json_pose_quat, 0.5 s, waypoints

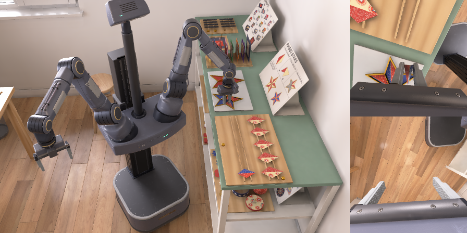R 284 -515 292, 0 0 -100, 0 100 0, 110. L 189 475 97, 0 0 -100, -28 -96 0, 20. Base. Camera 1306 -501 1355, -64 36 -68, 51 86 -3
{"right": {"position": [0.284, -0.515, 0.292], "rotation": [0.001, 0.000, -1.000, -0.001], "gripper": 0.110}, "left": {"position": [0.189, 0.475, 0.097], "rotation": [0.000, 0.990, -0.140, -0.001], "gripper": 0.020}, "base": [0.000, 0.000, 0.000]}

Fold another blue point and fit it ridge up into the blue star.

{"right": {"position": [0.283, -0.515, 0.292], "rotation": [0.001, 0.000, -1.000, 0.000]}, "left": {"position": [0.070, 0.533, 0.084], "rotation": [-0.014, 0.980, 0.179, 0.080], "gripper": 0.014}}
